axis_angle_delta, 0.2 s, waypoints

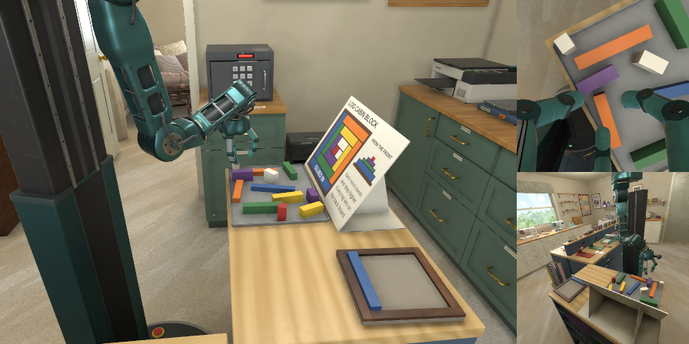R 227 355 114, 10 19 -98, 78 -63 -4, 48, tips 0 -33 152, 28 16 152, -28 16 152. Base. Camera 476 -660 589, -16 87 -46, 98 18 0

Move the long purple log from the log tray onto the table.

position: 0.0 1.2 -2.0; rotation: -0.24 0.28 -0.93 20.5; gripper: 4.9; thumb: 0.0 0.0 -0.1; index: 0.1 0.0 0.0; middle: 0.0 0.1 0.0
